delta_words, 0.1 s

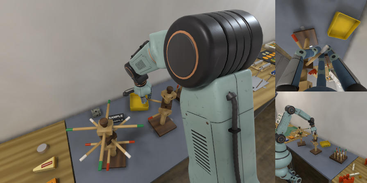R 45 521 512, 20 95 22, 15 -25 96, 17, tips 0 -9 145, 13 16 156, -16 11 156. Base. Head -29 42. Camera 730, 0 67 74, 100 0 0

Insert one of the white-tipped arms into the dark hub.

R right 0 close 14t500500502i500496500m500497499 B500500500 E501500
